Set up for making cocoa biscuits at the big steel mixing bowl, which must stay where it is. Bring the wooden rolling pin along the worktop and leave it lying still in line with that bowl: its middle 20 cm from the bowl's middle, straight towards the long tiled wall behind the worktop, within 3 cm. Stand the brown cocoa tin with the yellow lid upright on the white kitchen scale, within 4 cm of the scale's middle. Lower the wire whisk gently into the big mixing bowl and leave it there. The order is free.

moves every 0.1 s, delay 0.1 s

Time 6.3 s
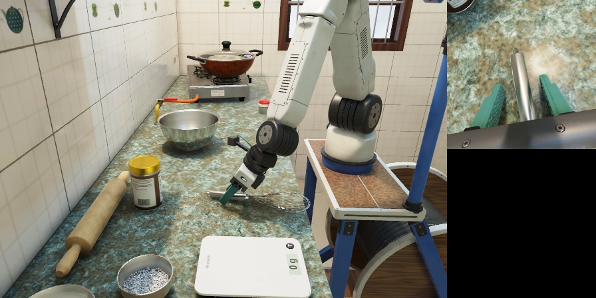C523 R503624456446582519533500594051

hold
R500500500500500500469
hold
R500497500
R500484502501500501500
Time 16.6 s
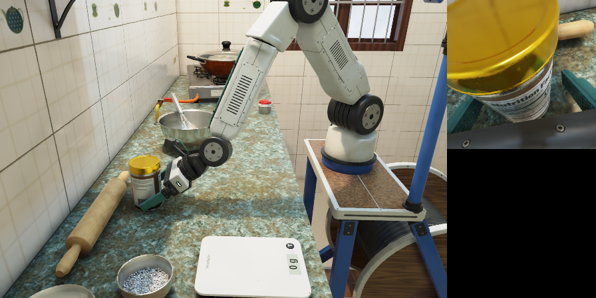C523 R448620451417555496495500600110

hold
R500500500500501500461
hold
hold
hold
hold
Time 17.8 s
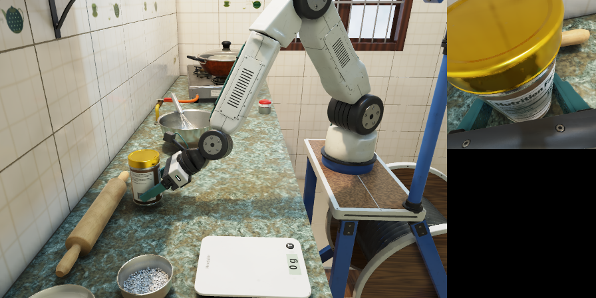C523 R448615451417556496495500600076

R500482500
R500493500500500501500
hold
hold
R513499487500497500500
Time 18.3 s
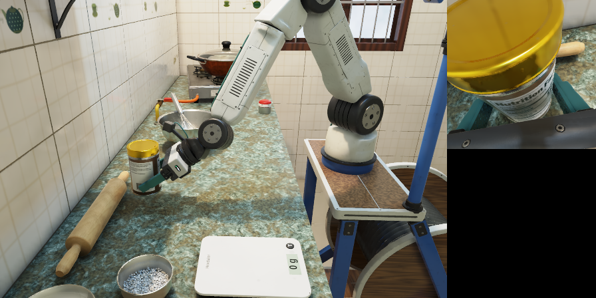C523 R448609451417555496495500600076

R527499474500494500500
R535498466500492501500
R537500464500491500500
R538500463500491500500
R538499463499491500500
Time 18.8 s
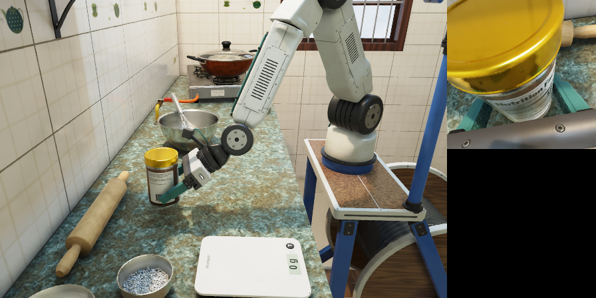C523 R466609434418555484481500598076

R538499462500491500500
R539499462500491500500
R539499462500491500500
R538499463500491500500
R538500463500491500500
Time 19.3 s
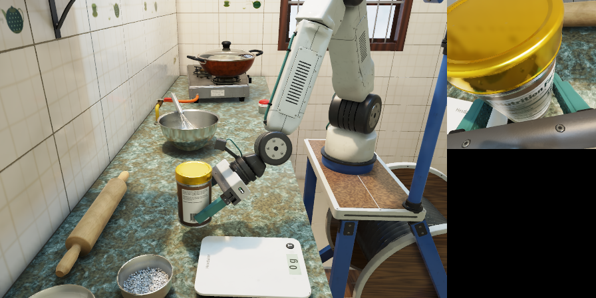C523 R485609415421555472467499594076

R539499463499491500500
R538499463499492499500
R536500465500492499500
R532502469500492500500
R527504474500493500500
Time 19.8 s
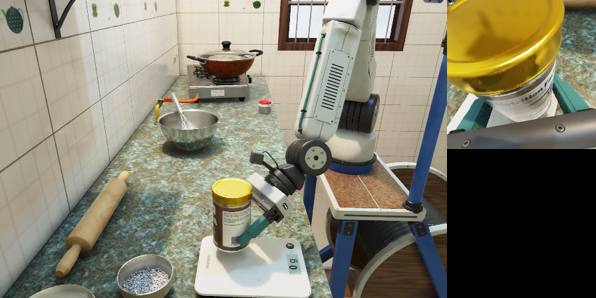C523 R506609395427555460452500588076

R521508480500495500500
R515511486500497500500
R508512492499498500500
R503510497
R500505500
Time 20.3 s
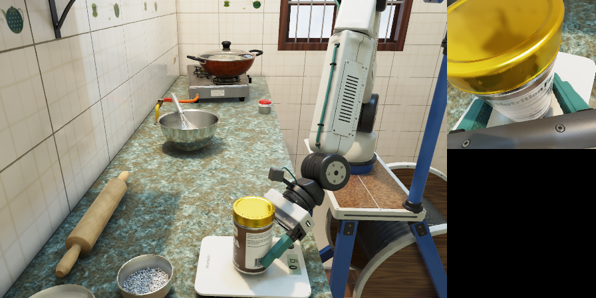C523 R515615387430555455446500584076

hold
hold
hold
R500500500500500500534
hold
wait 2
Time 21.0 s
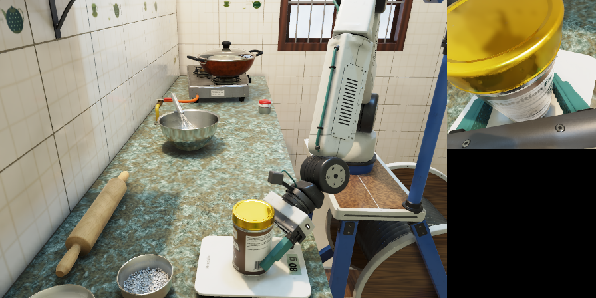C523 R515616387430555455446500584076

hold
hold
R505494503
R512485507
R518473511
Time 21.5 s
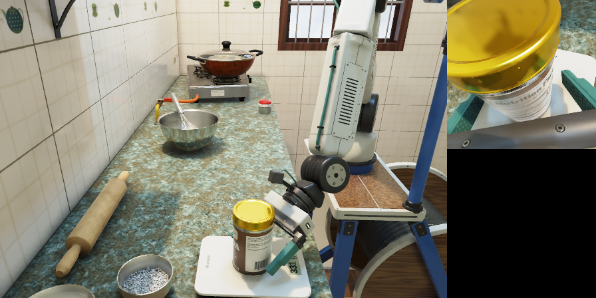C523 R516614388430555455446500584110

R520462513501500501500
R519455513
R516453511
R504455513501499499500
R487460515502497498500
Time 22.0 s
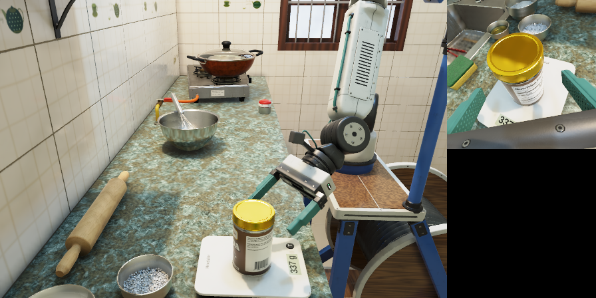C523 R525594394429555455446499584110

R471470517503496498500
R460482518504495498500
R454491518504494498500
R453495518505493498500
R453498518506493498500
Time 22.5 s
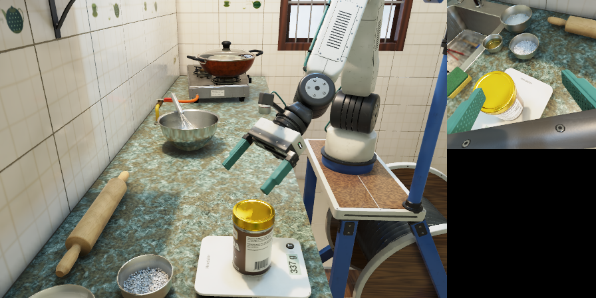C523 R506580404437561452438496578110

R453499518505492499500
R452500518505492499500
R452500519505491499500
R453500518505490499500
R453500518505490500500
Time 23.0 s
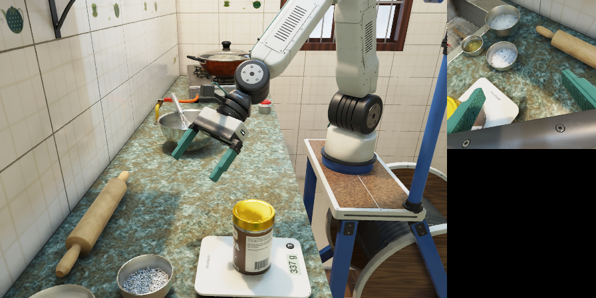C523 R480580414447568449425491566110

R453502518505489500500
R453504518505488500500
R454507517505487500500
R455510517505486499500
R456514517504485499500
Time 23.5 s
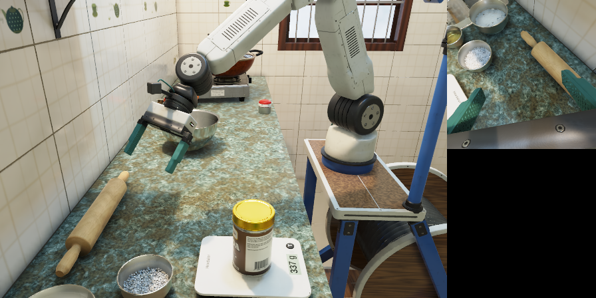C523 R454582423460573445412486545110

R457518517504484499500
R460523516504483499500
R465527514504483499500
R471528512504485499500
R478525509503488499500
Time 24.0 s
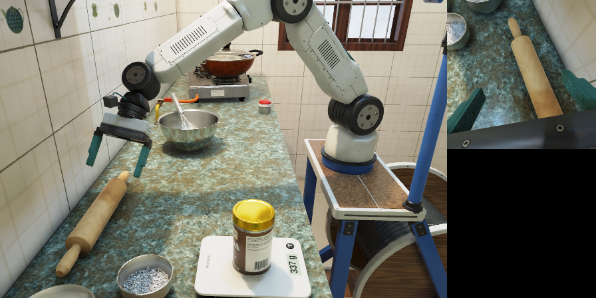C523 R434593431478578442403485517110

R486517505502492499500
R495508502
hold
hold
R500499500
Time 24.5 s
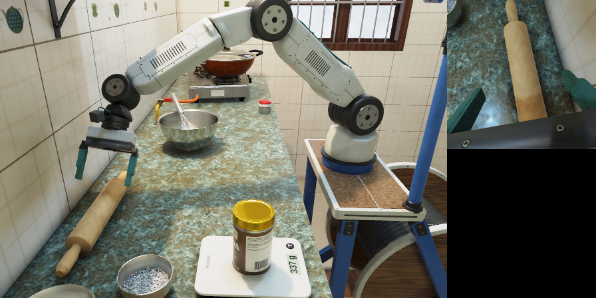C523 R428601434487580442401487504110

hold
hold
R500499500
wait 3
R498514495500500500472
R495529491
R494538489
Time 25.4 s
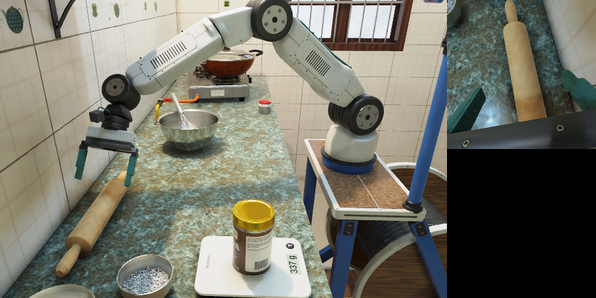C523 R427604432486580442401487505110

R495537491
R495533494
R497523497
R499512499
hold
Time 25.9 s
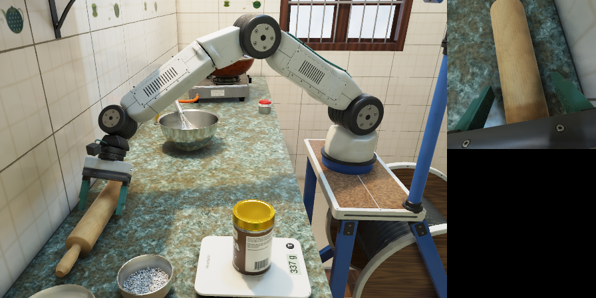C523 R424621429486580442401487505082

hold
R500499500500500500460
R500500500500500500460
R500500500500500500460
hold
hold
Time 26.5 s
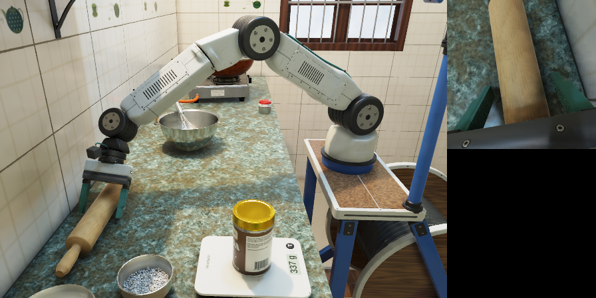C523 R424621429486580442401486505071

R500500500500500500460
R501498501500500500490
R502488505500500500490
R504475510500500500490
R504466514
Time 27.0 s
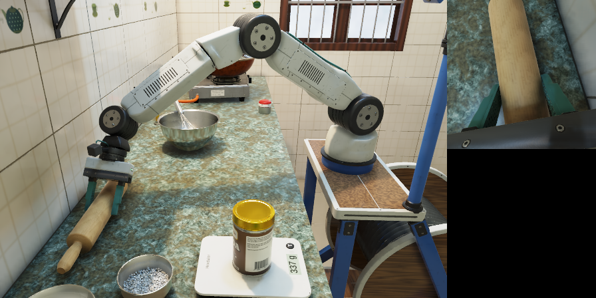C523 R425618430487580442401487505055

R505466515
R504478510
R501491503
hold
hold
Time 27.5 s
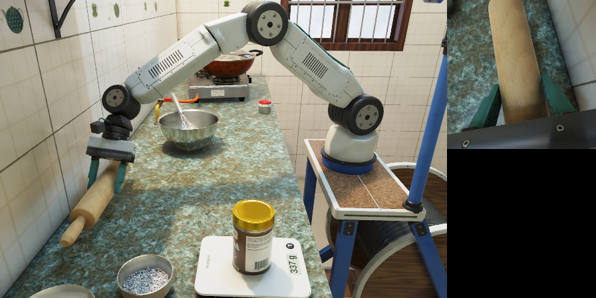C523 R426608435487581442401487505055

hold
R500498500499500501500
hold
hold
R499498518
R499498536
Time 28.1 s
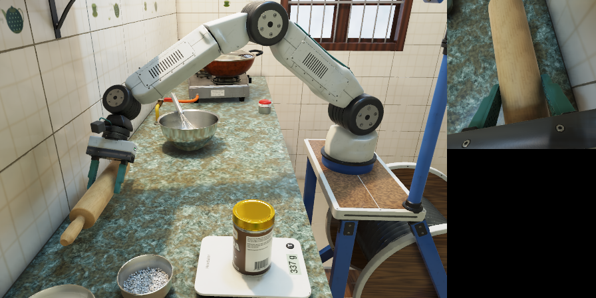C523 R426608436486580442401486505055

R498498548
R498499550
R498499552
R498499551
R498498551
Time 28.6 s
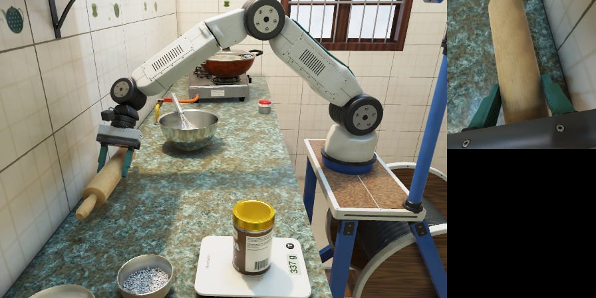C523 R425608459486580441401486505055

R498499552
R498499552
R498499551
R498498551
R497499551
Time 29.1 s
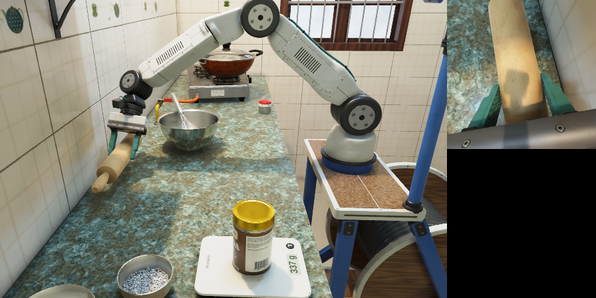C523 R424608488486580442401486505055

R497499551
R498498551
R498498551500500500500
R498499551
R498499551
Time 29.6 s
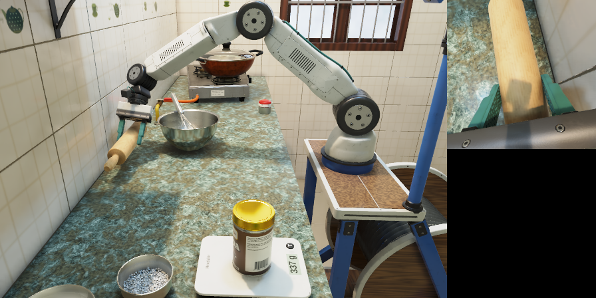C523 R422608519486580442401486504055

R498499551
R498502550
R498506546
R499512538
R500518529
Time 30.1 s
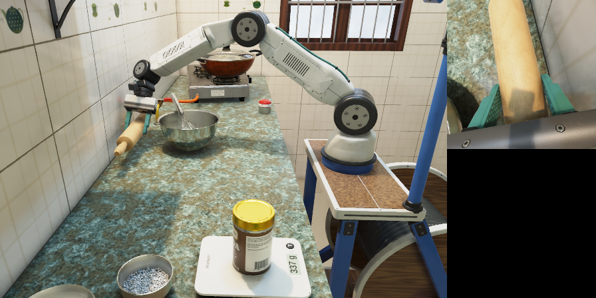C523 R421610546486580442401486504055

R499521518
R499520510
R499515504
R499510501
R500505500
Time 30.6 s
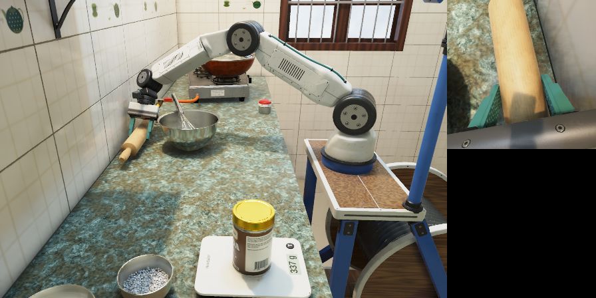C523 R420620553486580442401486504055

hold
hold
R500500500500500500519
hold
hold
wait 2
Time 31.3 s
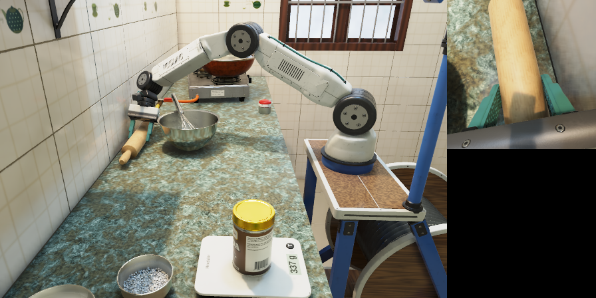C523 R420621553486580442401486504074

hold
R501498499
R502487499
R502474500
R502462500
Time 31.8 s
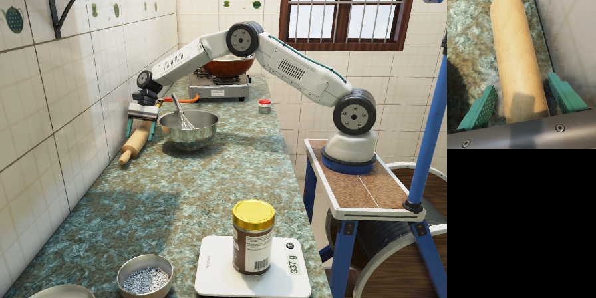C523 R420619553486580442401486504074

R501455500
R500453500
R500456500
R500463500
R500473500
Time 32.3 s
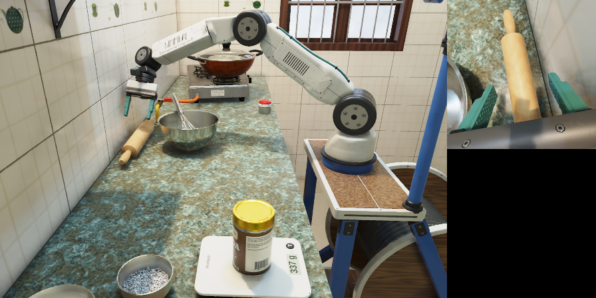C523 R421596553486580442401486504074

R500485500
R501495500
R500500500
hold
hold
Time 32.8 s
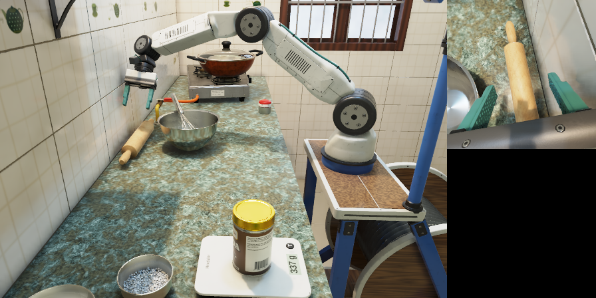C523 R421588553486580442401486504074

hold
hold
R500501500
hold
hold
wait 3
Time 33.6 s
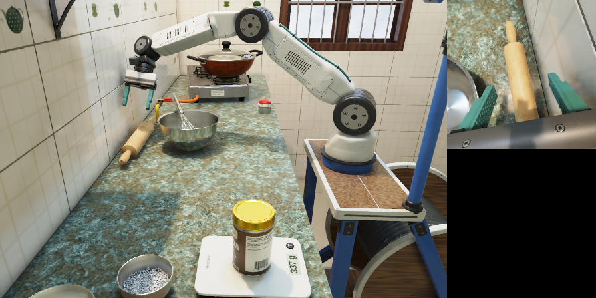C523 R421589553486580442401486504074

hold
hold
hold
hold
hold
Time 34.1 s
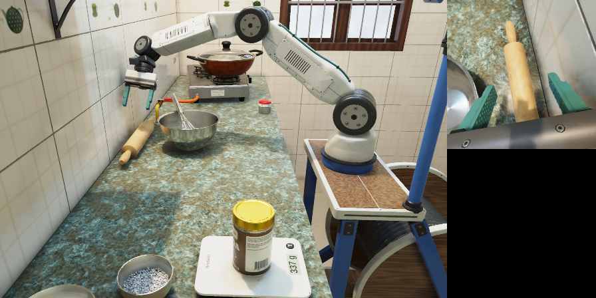C523 R421589553486580442401486504074

done
